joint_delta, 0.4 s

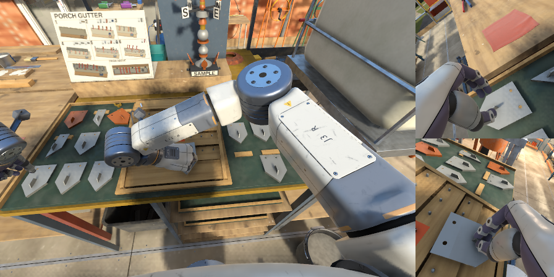R joints 94 -12 -108 89 -94 115 16, 442 44 91, 31 -8 -95, -2 -100 8, 0, tips 15 39 124, 24 51 126, 6 53 125, -10 42 56, -22 41 51. L joints 68 86 -81 112 -136 92 -58, 444 556 88, 14 6 -99, -2 -100 -6, 26, tips 15 -26 124, 24 -68 125, 7 -68 125, -10 -40 66, -21 -39 59. Torso joints 729. Base. Camera 127 -6 557, 65 -5 -76, -8 -100 0

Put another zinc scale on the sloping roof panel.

R477510505501494493541500t503518493i497490496m499492496r500500500l500500500 L467503479493488468541477t501481495i499510498m499511497r500500498l500500499 T501
